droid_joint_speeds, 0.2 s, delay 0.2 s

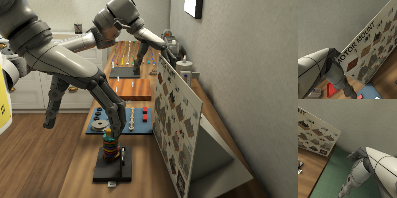R joints 79 78 -30 92 -99 100 -150, 588 -341 303, 0 0 -100, 100 0 0, 104, tips 9 -10 133, 25 112 135, 7 113 135, -11 113 131. L joints 89 57 -52 112 72 -98 70, 656 153 246, 0 0 -100, -100 0 0, 104, tips 9 10 133, 25 -116 134, 6 -113 135, -11 -113 131. Torso joints 537. Base. Camera 751 -750 536, -11 91 -40, 99 13 2

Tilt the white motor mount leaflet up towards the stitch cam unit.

[0.00, 0.00, 0.00, 0.00, 0.00, 0.00, 0.00, 0.00, 0.000, 0.000, 0.000, 0.000, 0.000, 0.000, 0.000, 0.000, 0.000, 0.000, 0.000, 0.000, 0.00, 0.00, 0.00, -0.01, 0.00, 0.00, 0.00, 0.00, 0.000, 0.000, 0.000, -0.002, 0.005, 0.002, 0.000, 0.000, 0.000, 0.000, 0.000, 0.000, 0.000, -0.015, -0.003, 0.00]
